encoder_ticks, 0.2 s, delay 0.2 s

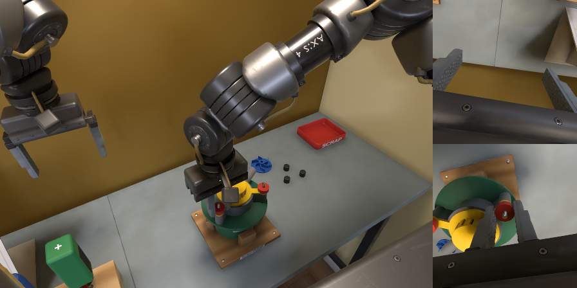R joints 134 -16 -115 98 -45 37 -155, 401 99 960, 0 0 -100, -8 100 0, 24. L joints 143 29 -136 89 -77 44 136, 532 343 1087, 0 0 -100, 0 100 0, 110. Torso joints 625. Camera 70 231 1432, 71 -29 -65, -41 -91 -4
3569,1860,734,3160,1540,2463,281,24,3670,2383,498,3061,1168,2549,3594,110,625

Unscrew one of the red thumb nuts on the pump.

3528,1878,791,3153,1450,2438,663,39,3670,2383,498,3061,1168,2549,3594,110,625
